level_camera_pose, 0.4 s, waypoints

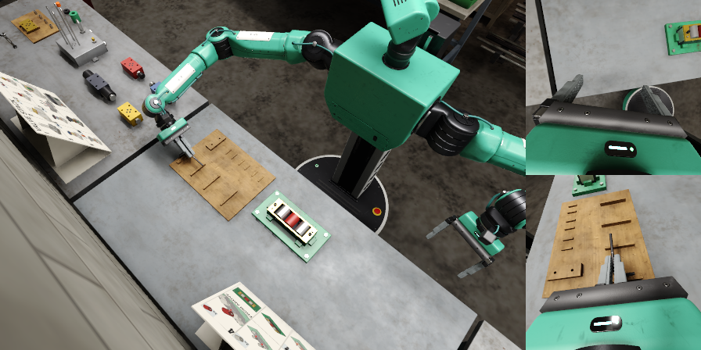R -240 1046 697, 59 58 -57, -69 -2 -73, 5. L 516 888 279, -45 86 -25, -48 1 88, 110. Base. Camera 1084, 2 86 50, 100 -2 0
R440761424559558443431498427005 L629722320455586475452501588110 B500500500

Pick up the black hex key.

R441749423545569444437480425000
